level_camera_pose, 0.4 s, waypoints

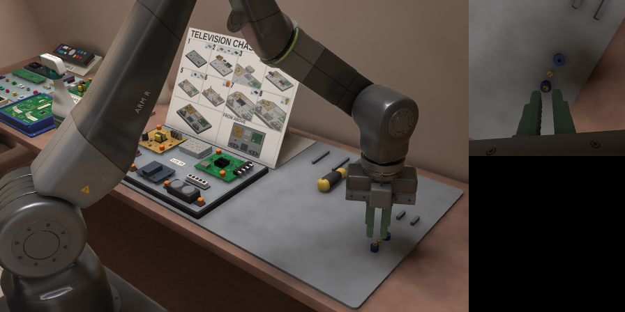R 208 597 741, 0 100 0, 97 0 -23, 12. Base. Camera 1355, -4 50 86, 100 7 0
R552649435500600500597500477012 B500500500

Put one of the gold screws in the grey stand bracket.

R552655436500600500598500478012
